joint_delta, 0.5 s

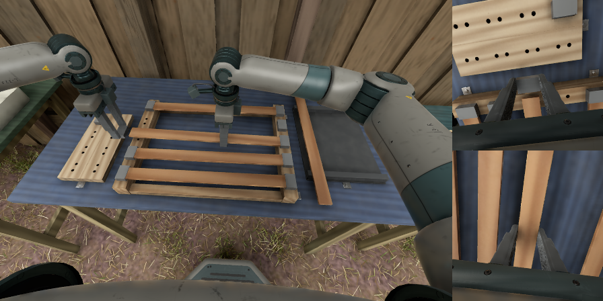R joints 78 13 -84 98 79 -93 -6, 560 35 53, 0 3 -100, 100 -1 0, 37. L joints 89 62 -96 107 -93 84 -45, 562 391 73, 0 0 -100, 100 0 0, 44. Torso joints 666. Base. Head 3 54. Camera 129 7 576, 59 3 -81, 5 -100 0

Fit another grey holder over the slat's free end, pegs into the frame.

R500501501501500501498490 L498485502507498501523490 B500500500
